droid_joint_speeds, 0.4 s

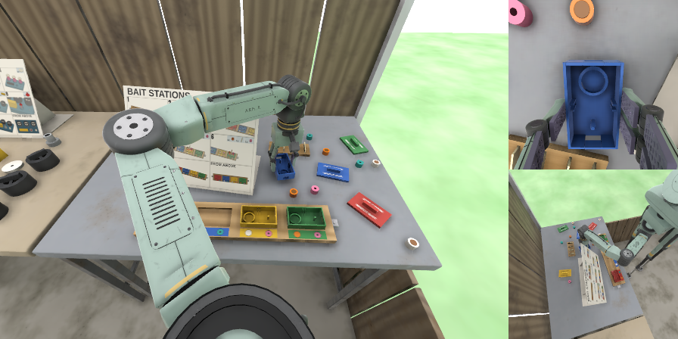R joints -28 104 89 99 -103 -88 -70, 704 -195 50, 1 0 -100, 2 100 0, 57. Torso joints 612. Base. Camera 236 -14 523, 69 -12 -72, -17 -98 0

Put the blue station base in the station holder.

[-0.33, 0.07, -0.42, 0.61, -0.22, -0.19, 0.78, 0.56, -0.002, 0.000, 0.000, 0.000]
